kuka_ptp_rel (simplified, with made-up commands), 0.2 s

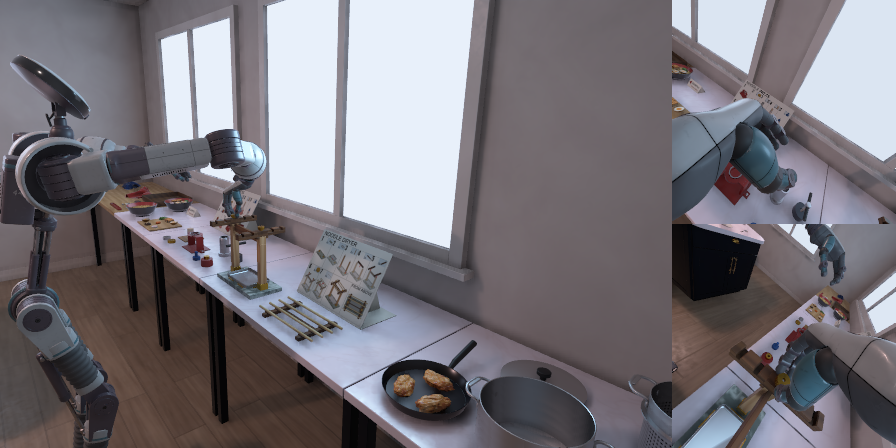R joints 114 24 -113 82 -41 54 114, 699 55 1109, 0 0 -100, -24 97 0, 17, tips 21 38 153, 34 76 154, 9 76 154. L joints 72 97 -65 129 40 -36 126, 616 431 1230, 58 -58 -58, -70 -71 0, 47, tips 21 -24 153, 30 -91 155, 6 -91 154. Torso joints 547. Base. Camera -161 -1717 1577, 62 74 -26, 77 -63 3

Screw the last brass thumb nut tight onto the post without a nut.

R: PTP_REL {A1 -0.11, A2 -0.26, A3 0.20, A4 -0.37, A5 -0.16, A6 1.03, A7 -1.22}
R: GRIP(3.4)
R: SET_thumb({thumb_x -1.9, thumb_y -16.7, thumb_z 4.8})
R: SET_index({index_x 1.0, index_y 5.2, index_z 1.9})
R: SET_middle({middle_x 0.6, middle_y 7.0, middle_z 2.9})
L: GRIP(46.3)
